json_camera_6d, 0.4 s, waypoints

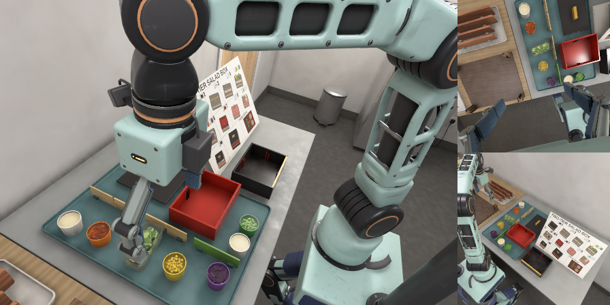R -89 95 402, -12 76 64, 40 -55 73, 133. Base. Camera 663, 12 -76 -64
{"arm": {"position": [-0.089, 0.095, 0.402], "rotation": [-0.909, -0.345, 0.235, 0.399, -0.553, 0.731], "gripper": 0.133}, "base": [0.000, 0.000, 0.000]}

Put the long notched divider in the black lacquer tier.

{"arm": {"position": [-0.144, 0.089, 0.477], "rotation": [-0.906, -0.348, 0.242, 0.406, -0.551, 0.729], "gripper": 0.068}, "base": [0.000, 0.000, 0.000]}
